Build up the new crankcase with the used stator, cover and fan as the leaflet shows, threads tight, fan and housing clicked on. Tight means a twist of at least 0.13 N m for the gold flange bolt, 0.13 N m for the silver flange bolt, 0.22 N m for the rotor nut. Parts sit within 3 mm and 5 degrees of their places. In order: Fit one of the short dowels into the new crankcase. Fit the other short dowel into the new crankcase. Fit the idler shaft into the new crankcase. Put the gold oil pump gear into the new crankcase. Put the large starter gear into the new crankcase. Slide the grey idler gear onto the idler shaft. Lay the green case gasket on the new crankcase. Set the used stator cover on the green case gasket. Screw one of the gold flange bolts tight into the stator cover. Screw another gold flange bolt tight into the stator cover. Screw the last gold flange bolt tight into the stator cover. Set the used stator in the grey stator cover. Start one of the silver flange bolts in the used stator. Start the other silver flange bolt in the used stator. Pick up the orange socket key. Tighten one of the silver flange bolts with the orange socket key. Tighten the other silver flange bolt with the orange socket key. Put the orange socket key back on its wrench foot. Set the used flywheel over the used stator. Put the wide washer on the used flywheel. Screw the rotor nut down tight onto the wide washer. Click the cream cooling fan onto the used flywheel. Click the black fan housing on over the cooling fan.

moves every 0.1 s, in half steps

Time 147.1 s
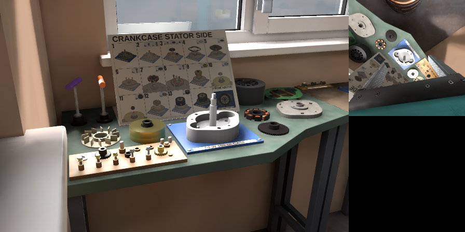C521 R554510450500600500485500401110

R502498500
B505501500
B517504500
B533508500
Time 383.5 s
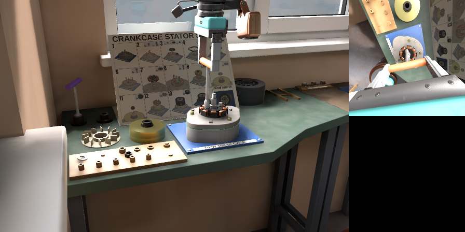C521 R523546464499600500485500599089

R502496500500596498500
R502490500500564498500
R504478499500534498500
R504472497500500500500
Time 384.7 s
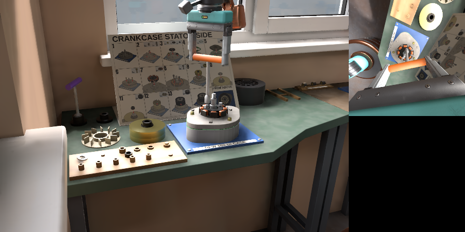C521 R523543464501600500414501551089

R502496498500370500500
R502496498500370502500
R502496498500368502500
R502496500500368502500
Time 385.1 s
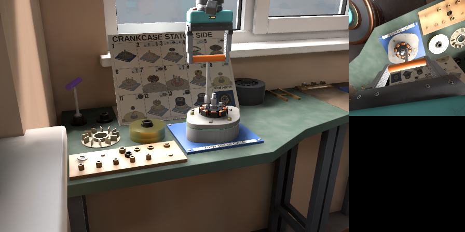C521 R523543464500600500404500472089

R502496500500368500500
R502498500500370500500
R502498498498370500500
R502496498498370502500
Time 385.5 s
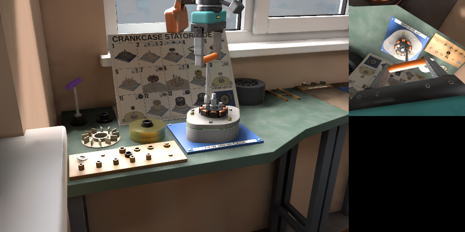C521 R523543464501600500454500411089

R502496498498370502500
R504496499500370502500
R502496500500370500500
R502496500500368500500
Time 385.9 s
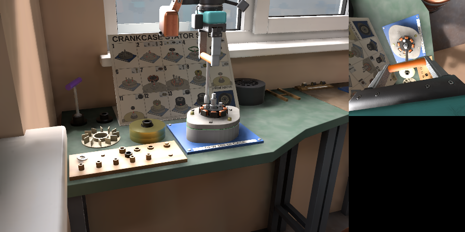C521 R523543464500600500534500406089

R502498498500368500500
R502498498500368500500
R502496498500370500500
R502496498500370500500
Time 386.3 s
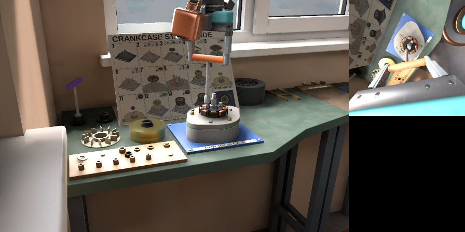C521 R523543464500600500592500460089

R502496500500370500500
R502496500500382500500
R502496500500404500500
R502498498500434500500
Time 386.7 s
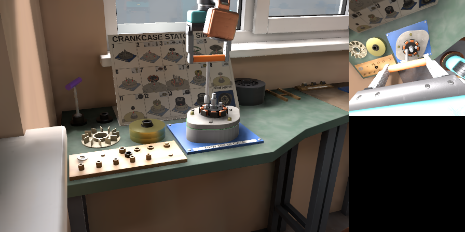C521 R523543464500600500596500528089

R502498498500466500500
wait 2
R502496498500500500500
hold
R502500500500498500500
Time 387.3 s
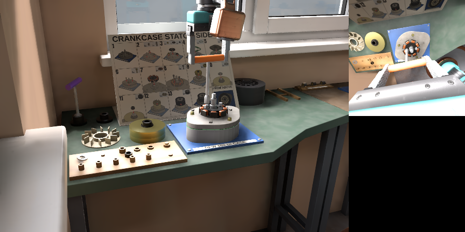C521 R523543464500600500593500537089

R502508500
R502514500
R502516498
R502512498
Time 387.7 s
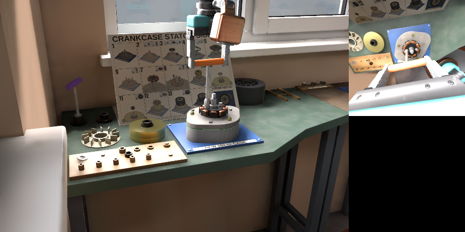C521 R523546464500600499592500538089

hold
hold
R502498500500524500500
R502498500500550500500
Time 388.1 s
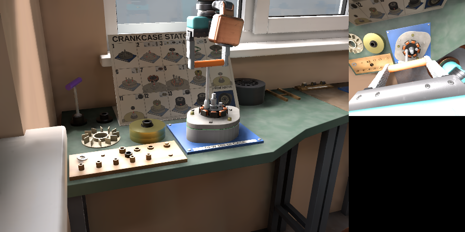C521 R523546464500600500595500531089

R502498498500584500500
R502498498500608500500
R502498498500624500500
R502498500500630500500
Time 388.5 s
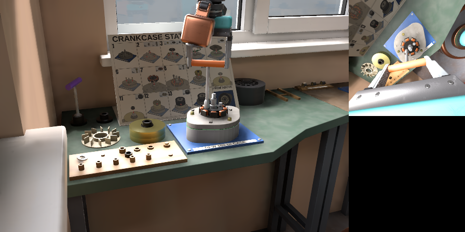C521 R523546464500600500594500465089

R502498500500630500500
R502498500500630500500
R502498498502630500500
R502498498502632500500
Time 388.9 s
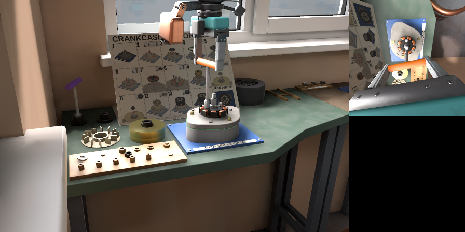C521 R523546464501600499539499408089

R502498498502632500500
R502498500502632500500
R502498500502630500500
R502498500502630500500
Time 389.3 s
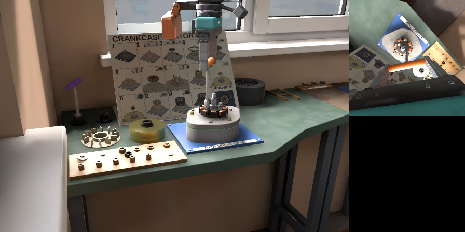C521 R523546464500600499459499409089

R502498500502630500500
R502498500502632500500
R502498500502632498500
R502498500502630498500
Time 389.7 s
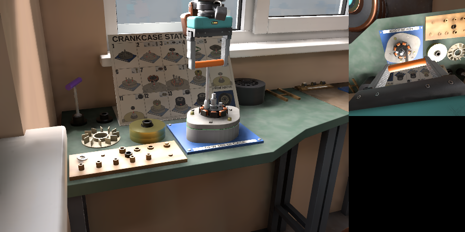C521 R523546464500600499405499468089

R502498500502630498500
R502498500502630498500
R502498500502632498500
R502498500502630498500
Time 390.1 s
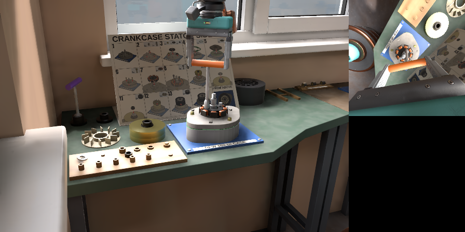C521 R523546464499600499412500548089

R502498500502630498500
R502498500500630498500
R502498500500632498500
R502496500500628498500
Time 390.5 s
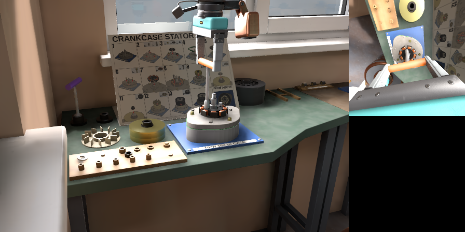C521 R523546464499600499474500597089

R504496499500608498500
R504494499500582498500
R504484499500548498500
R502472498500518498500
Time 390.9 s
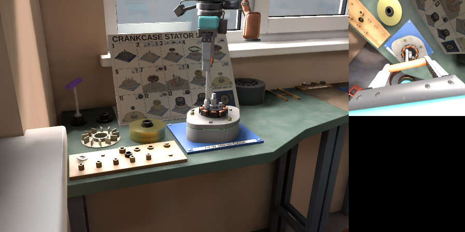C521 R523545464500600499521501598089

R502474498500484498500
R502484498500452500500
R502496500500418500500
R502496500500390502500
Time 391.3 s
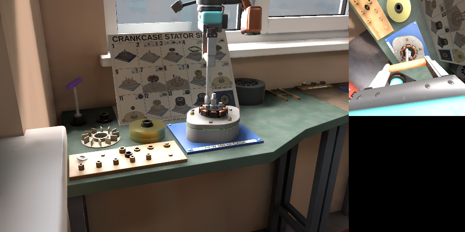C521 R523543464500600499488501599089

R502496498502376502500
R502496498502372502500
R502498498502370502500
R502498498500370500500
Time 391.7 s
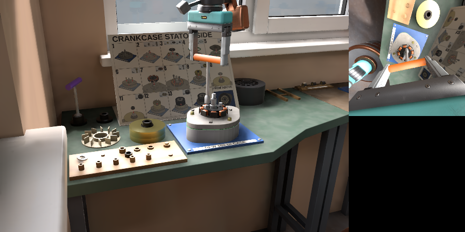C521 R523543464500600500420500560089

R502496498500368500500
R502496498500368500500
R502496500500370502500
R502496500500370502500
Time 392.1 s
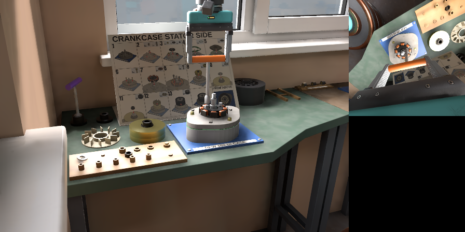C521 R523543464500600500402500482089

R502496500500370502500
R502496498500368500500
R502498498500370500500
R502498498500370500500
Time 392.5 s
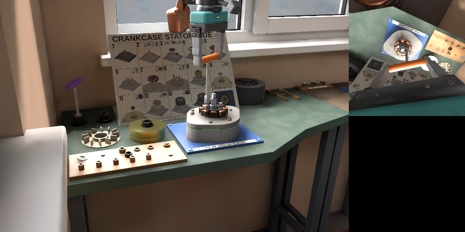C521 R523543464501600500446500416089

R504496497498370502500
R504496497498368502500
R502496500498368500500
R502498500500370500500
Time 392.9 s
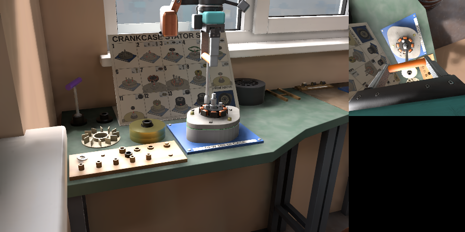C521 R523543464500600500524500403089

R500498500500370500500
R502496498500370502500
R502496498500368500500
R502496498500370500500
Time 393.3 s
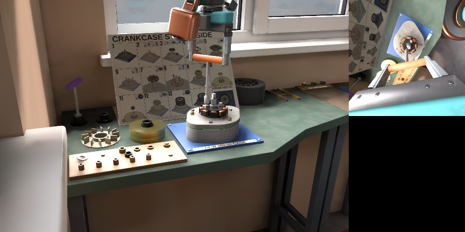C521 R523543464500600500587500451089

R502496500500370500500
R502496500500374500500
R502496500500392500500
R502498498500416500500
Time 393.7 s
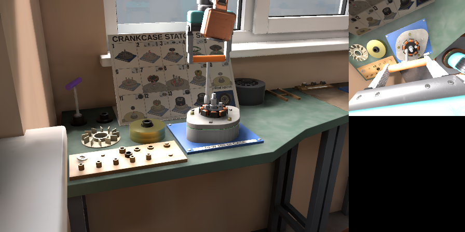C521 R523543464500600500597500523089

R502498498500450500500
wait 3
R502496500500500500500
hold
R502500498
